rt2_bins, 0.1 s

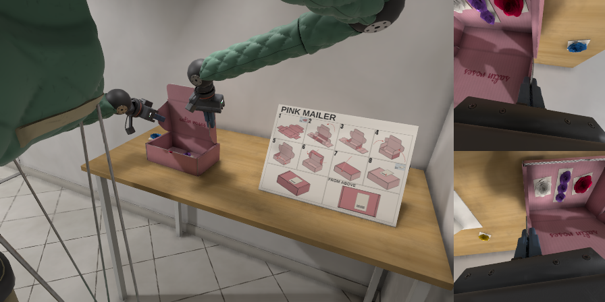R 662 -77 176, 35 2 -94, -11 99 -2, 2. L 678 159 148, 83 -20 -52, 25 97 2, 2. Base. Camera -229 -554 562, 82 38 -44, 43 -90 3

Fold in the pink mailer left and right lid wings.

0 126 130 127 130 125 114 255 127 125 127 125 125 141 254 128 128 128
